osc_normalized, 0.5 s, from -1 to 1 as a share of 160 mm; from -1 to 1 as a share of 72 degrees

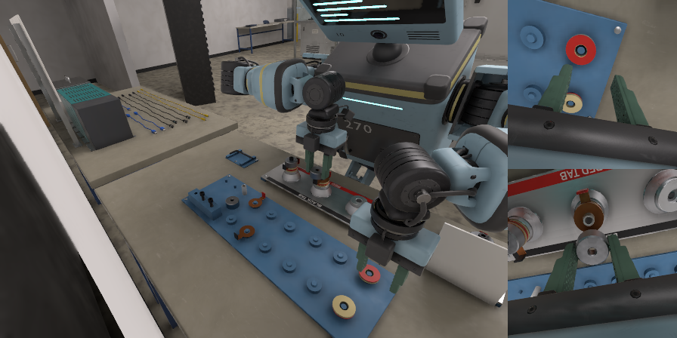R 403 -10 976, 0 -1 -100, 1 100 -1, 38. L 559 227 939, -1 0 -100, 1 100 0, 48. Base. Camera 882 293 1347, -55 -64 -54, -72 69 -7

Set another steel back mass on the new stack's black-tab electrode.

[-0.127, 0.006, -0.051, 0.000, 0.000, 0.000, 0.47, 0.000, 0.000, 0.000, 0.000, 0.000, 0.000, 0.12, 0.000, 0.000, 0.000]
